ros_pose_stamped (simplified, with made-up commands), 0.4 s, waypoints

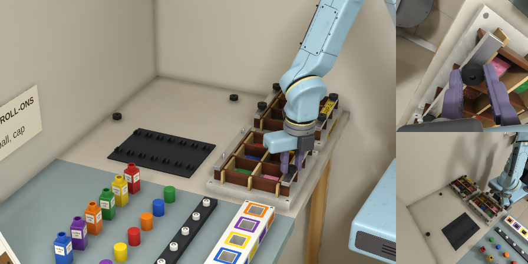R 336 166 80, 0 0 -100, 62 79 0, 23. Camera -123 1366 855, 45 -75 -48, -86 -52 1
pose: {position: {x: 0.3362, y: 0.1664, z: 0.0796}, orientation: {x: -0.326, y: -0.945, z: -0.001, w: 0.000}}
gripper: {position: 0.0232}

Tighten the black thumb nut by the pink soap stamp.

pose: {position: {x: 0.3317, y: 0.1756, z: 0.0775}, orientation: {x: -0.724, y: -0.689, z: -0.002, w: 0.000}}
gripper: {position: 0.0003}
